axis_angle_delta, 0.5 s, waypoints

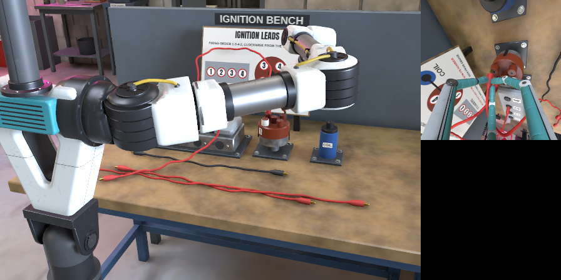R 726 -336 172, 42 40 -82, -77 63 -8, 10, tips 0 -14 199, 6 3 197, -10 9 199. Base. Camera -615 -610 699, 84 34 -43, 36 -93 -4

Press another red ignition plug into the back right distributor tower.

position: 0.0 0.0 0.0; rotation: 0.50 0.25 -0.83 2.7; gripper: 0.0; thumb: 0.0 1.0 -0.3; index: -0.8 -0.4 -0.3; middle: 1.0 -1.0 -0.4
base: 0.0 0.0 0.0
